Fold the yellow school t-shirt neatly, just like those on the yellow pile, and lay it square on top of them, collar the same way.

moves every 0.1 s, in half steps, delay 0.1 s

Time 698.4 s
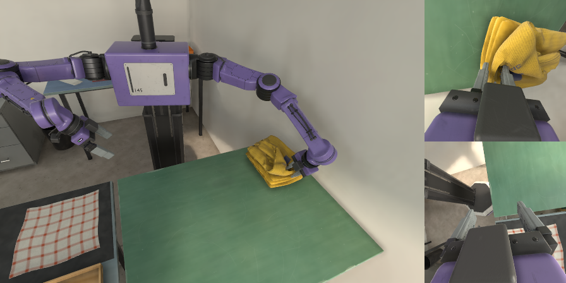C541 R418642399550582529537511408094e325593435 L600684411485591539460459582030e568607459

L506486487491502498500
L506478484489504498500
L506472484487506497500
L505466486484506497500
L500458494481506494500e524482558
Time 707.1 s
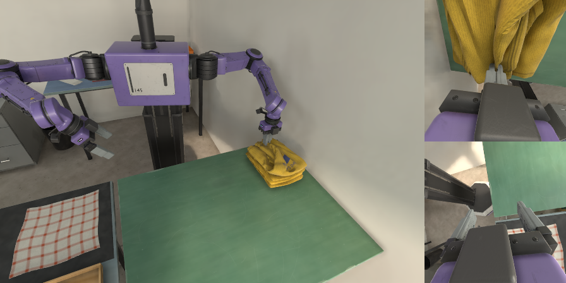C541 R418642399550582529537511408094e325593435 L580682456500600500407500464005e562607535

L490468496510500474500
L487464497512500471500
L483466496515500465500
L478470494516500461500
L473474492517500456500
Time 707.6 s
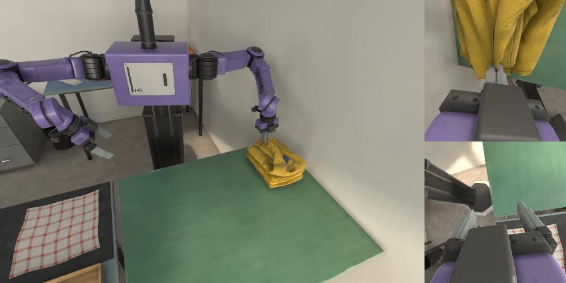C541 R418642399550582529537511408094e325593435 L578677455516598506408517464006e563603534

L470476492518500455500
L467484490519500453500
L467494490519500453500
L465502488519500453500
L464508487518500455500
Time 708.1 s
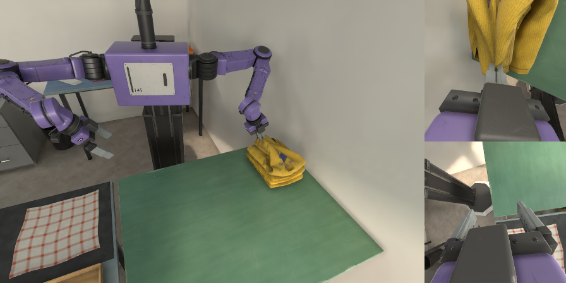C541 R418642399550582529537511408094e325593435 L572673454545587518419549468006e570600521

L468514488514500459500
L474520490513500464500
L480526493511500469500
L483528496511500472500
L483530496511500472500
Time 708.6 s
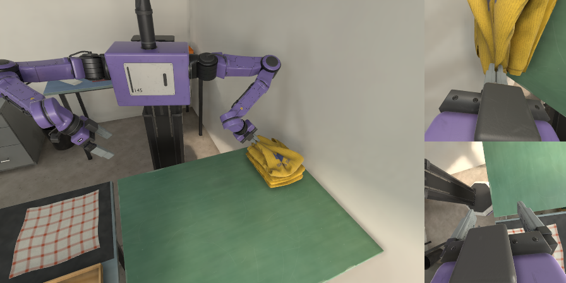C541 R418642399550582529536511408094e325593435 L566675452567569526436572475006e576604498

L483528496510500474500
L487520497506500481500
L493510496504500490500
hold
hold
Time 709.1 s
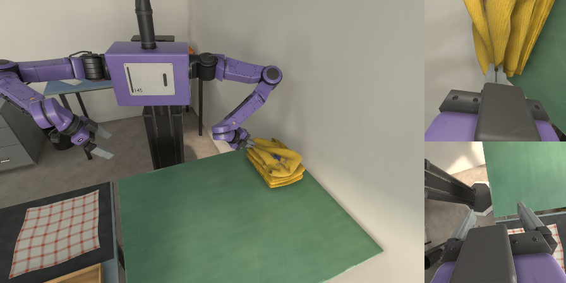C541 R418642399550582529536511408094e325593435 L563680451577556530448583479006e575610485

hold
hold
L496502499
L493506499
L490508496e499498480
L490508496500500500510e497496476
